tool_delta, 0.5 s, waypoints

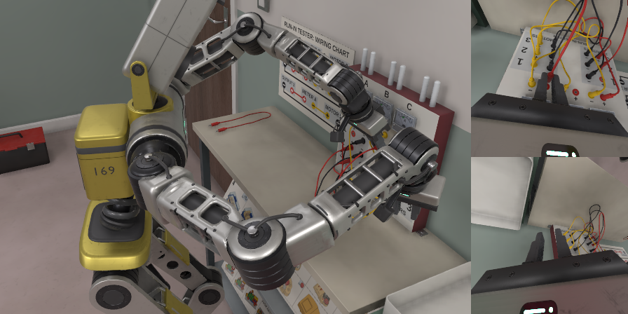R 323 566 720, 23 88 41, -87 0 50, 23. L 343 576 994, 52 82 23, -41 1 91, 10. Base. Camera 798, -1 52 85, 100 1 0

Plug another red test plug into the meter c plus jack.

R500500500 L474501519500500499490 B500500500
